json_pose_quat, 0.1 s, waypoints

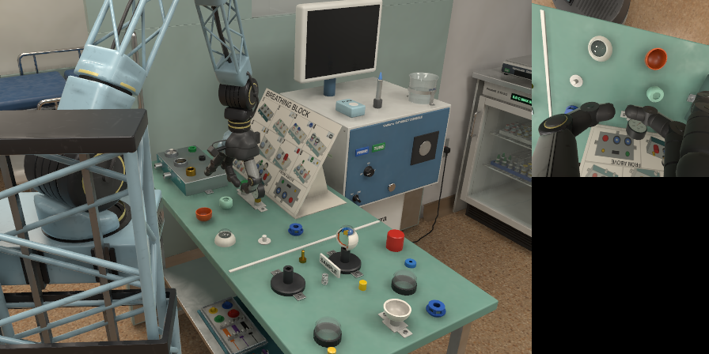R 513 -281 114, 0 0 -100, 81 58 0, 14, tips 0 -20 158, 30 122 159, 0 18 160, -30 125 157. Base. Camera -779 -287 790, 89 -4 -45, -5 -100 0
{"arm": {"position": [0.513, -0.281, 0.114], "rotation": [0.000, 0.457, 0.889, 0.000], "gripper": 0.014, "thumb": [0.000, -0.020, 0.158], "index": [0.030, 0.122, 0.159], "middle": [0.000, 0.018, 0.160], "ring": [-0.030, 0.125, 0.157]}, "base": [0.000, 0.000, 0.000]}

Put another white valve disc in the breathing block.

{"arm": {"position": [0.446, -0.323, 0.082], "rotation": [0.001, 0.490, 0.872, 0.000], "index": [0.030, 0.124, 0.157], "middle": [0.000, 0.017, 0.160], "ring": [-0.030, 0.126, 0.156]}}
